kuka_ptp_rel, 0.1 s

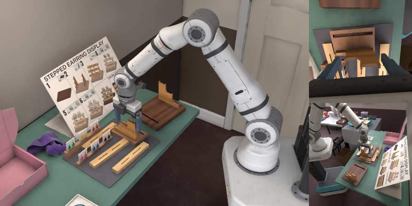R joints 20 32 106 0 41 104, 546 -179 96, 0 0 -100, -83 56 0, 98. Torso joints 482. Base. Camera 387 1021 1111, 3 -80 -60, -100 -4 -1

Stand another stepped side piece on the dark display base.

PTP_REL {A1 -0.01, A2 0.57, A3 0.25, A4 0.01, A5 -0.85, A6 0.00}
